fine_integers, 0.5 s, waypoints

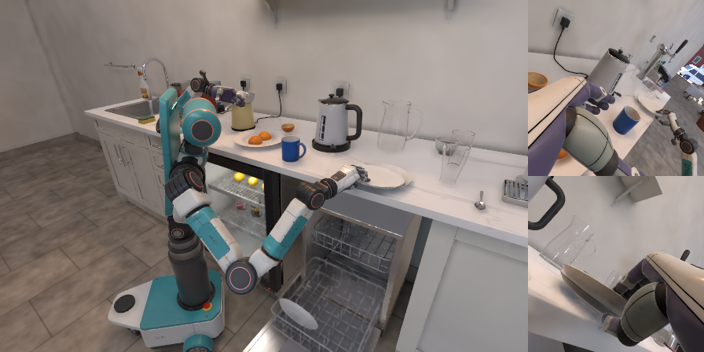R 688 -234 753, 75 32 -57, 53 22 82, 19, tips 15 30 121, 21 65 123, 4 64 123, -13 65 120, -27 67 108. L 281 251 953, 20 -92 -33, -98 -22 3, 93, tips 15 10 122, 21 -103 119, 4 -105 123, -13 -106 119, -28 -102 98. Camera 286 -1034 1232, 9 88 -47, 99 -12 -5
68765,-23432,75270,13376,20052,10489,1912,1462,3048,12143,2063,6480,12306,356,6439,12294,-1273,6537,11987,-2729,6719,10813,28095,25058,95272,16492,-12914,11387,9310,1497,975,12201,2127,-10343,11904,396,-10495,12289,-1256,-10561,11937,-2831,-10155,9839

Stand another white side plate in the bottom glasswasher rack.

68751,-23444,75291,13378,20047,10497,457,1470,3787,12222,2064,5524,12110,356,5548,12298,-1275,5327,11893,-2729,7019,10813,28097,25059,95269,16490,-12915,11385,9310,1496,974,12201,2128,-10341,11905,396,-10491,12290,-1257,-10562,11937,-2831,-10153,9841
